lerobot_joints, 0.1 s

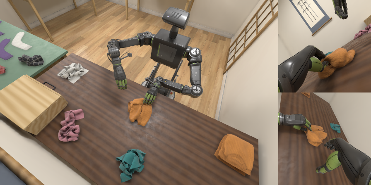R joints 87 41 -61 86 90 -81 -6, 550 -160 158, -1 0 -100, 64 77 -1, 86, tips 15 -3 125, 21 97 125, 4 97 125, -12 98 121, -28 97 106. L joints 68 28 -95 115 -23 -89 95, 551 42 47, 79 0 -61, -61 0 -79, 0, tips 20 -47 122, 23 -61 128, 5 -51 125, -12 -47 122, -28 -49 110. Torso joints 247. Base. Camera 1017 191 886, -51 -23 -83, -48 88 5
{"right_j1.pos": 87.3, "right_j2.pos": 40.8, "right_j3.pos": -60.8, "right_j4.pos": 85.9, "right_j5.pos": 89.7, "right_j6.pos": -81.0, "right_j7.pos": -5.7, "right_grip.pos": 89, "right_thumb_x.pos": 14.7, "right_thumb_y.pos": -3.4, "right_thumb_z.pos": 124.6, "right_index_x.pos": 21.0, "right_index_y.pos": 97.4, "right_index_z.pos": 124.9, "right_middle_x.pos": 4.1, "right_middle_y.pos": 97.4, "right_middle_z.pos": 124.9, "right_ring_x.pos": -12.1, "right_ring_y.pos": 98.2, "right_ring_z.pos": 121.3, "right_little_x.pos": -27.8, "right_little_y.pos": 96.7, "right_little_z.pos": 106.3, "left_j1.pos": 68.5, "left_j2.pos": 27.8, "left_j3.pos": -94.8, "left_j4.pos": 115.1, "left_j5.pos": -23.3, "left_j6.pos": -88.9, "left_j7.pos": 95.1, "left_grip.pos": 0, "left_thumb_x.pos": 19.7, "left_thumb_y.pos": -46.6, "left_thumb_z.pos": 121.9, "left_index_x.pos": 22.6, "left_index_y.pos": -61.1, "left_index_z.pos": 127.7, "left_middle_x.pos": 5.1, "left_middle_y.pos": -51.2, "left_middle_z.pos": 124.8, "left_ring_x.pos": -12.3, "left_ring_y.pos": -47.2, "left_ring_z.pos": 121.9, "left_little_x.pos": -27.5, "left_little_y.pos": -48.8, "left_little_z.pos": 109.6, "t1.pos": 247.0, "forward.pos": 0.0, "left.pos": 0.0, "turn_left.pos": 0.0}

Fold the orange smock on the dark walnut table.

{"right_j1.pos": 88.1, "right_j2.pos": 32.9, "right_j3.pos": -60.8, "right_j4.pos": 73.1, "right_j5.pos": 91.2, "right_j6.pos": -81.3, "right_j7.pos": -17.1, "right_grip.pos": 90, "right_thumb_x.pos": 14.8, "right_thumb_y.pos": -3.9, "right_thumb_z.pos": 123.8, "right_index_x.pos": 21.0, "right_index_y.pos": 97.6, "right_index_z.pos": 124.9, "right_middle_x.pos": 4.1, "right_middle_y.pos": 97.6, "right_middle_z.pos": 124.9, "right_ring_x.pos": -12.0, "right_ring_y.pos": 98.3, "right_ring_z.pos": 121.3, "right_little_x.pos": -28.0, "right_little_y.pos": 97.9, "right_little_z.pos": 106.1, "left_j1.pos": 68.4, "left_j2.pos": 27.8, "left_j3.pos": -94.8, "left_j4.pos": 115.1, "left_j5.pos": -23.3, "left_j6.pos": -88.9, "left_j7.pos": 95.1, "left_grip.pos": 0, "left_thumb_x.pos": 20.9, "left_thumb_y.pos": -78.3, "left_thumb_z.pos": 101.5, "left_index_x.pos": 18.8, "left_index_y.pos": -29.4, "left_index_z.pos": 113.3, "left_middle_x.pos": 4.9, "left_middle_y.pos": -42.0, "left_middle_z.pos": 118.9, "left_ring_x.pos": -12.4, "left_ring_y.pos": -47.2, "left_ring_z.pos": 122.0, "left_little_x.pos": -27.5, "left_little_y.pos": -48.8, "left_little_z.pos": 109.6, "t1.pos": 247.0, "forward.pos": 0.0, "left.pos": 0.0, "turn_left.pos": 0.0}
